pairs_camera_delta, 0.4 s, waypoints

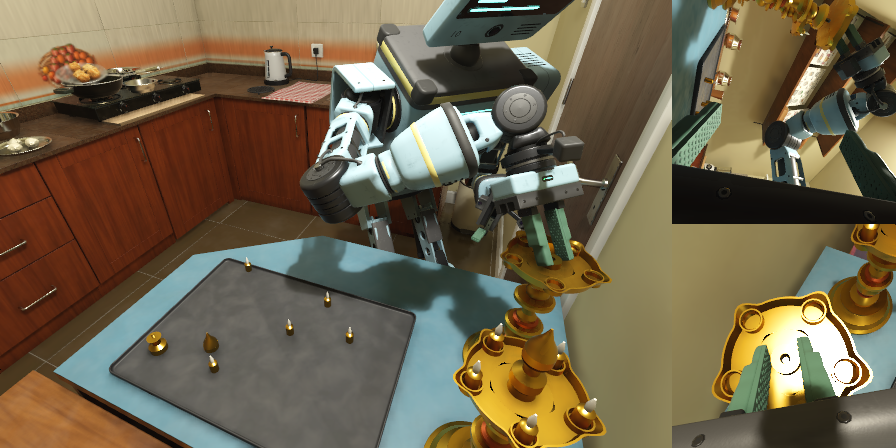R 310 44 487, 22 97 -7, -95 20 -24, 26. L 367 -16 830, -56 28 -78, 24 -85 -47, 110. Base. Camera 578, -1 -83 -56

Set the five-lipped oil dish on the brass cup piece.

R: position x=+0 y=+16 z=+11 rotation rx=-0.1 ry=+0.0 rz=+0.0 grip=-26 | L: position x=+0 y=+0 z=+0 | base forward=+0 left=+0 turn_left=+0.0
